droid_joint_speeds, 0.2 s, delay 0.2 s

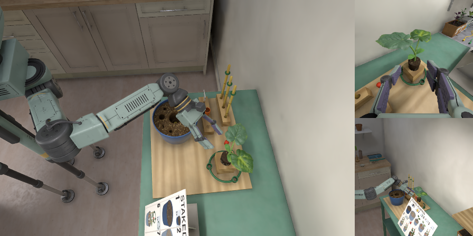R joints 73 109 -92 101 -129 80 85, 813 -356 168, 48 -69 -54, -79 -61 7, 61. Torso joints 588. Base. Camera 637 -648 881, 9 49 -87, 97 -25 -4

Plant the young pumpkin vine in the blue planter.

[0.05, -0.02, -0.03, 0.03, -0.10, -0.14, -0.08, 0.49, 0.000, 0.000, 0.000, 0.00]
